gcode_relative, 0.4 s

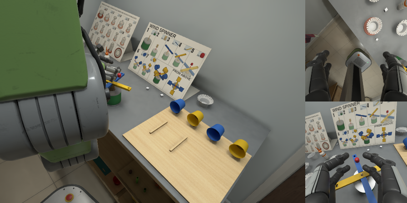R 471 96 171, 89 0 -45, -10 -98 -20, 32, tips 18 -24 146, 18 24 146, -18 24 146, -18 -24 147. L 374 395 233, 0 0 -100, 64 -77 0, 126, tips 18 74 147, 18 -74 147, -18 -74 147, -18 74 147. Base. Camera -10 -399 568, 67 38 -63, 57 -81 12

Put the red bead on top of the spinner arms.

T1 G91 G1 X8.5 Y3.9 Z1.6 A4.3 B13.4 C-7.7 S32.1
T2 G91 G1 X0.0 Y0.3 Z-0.1
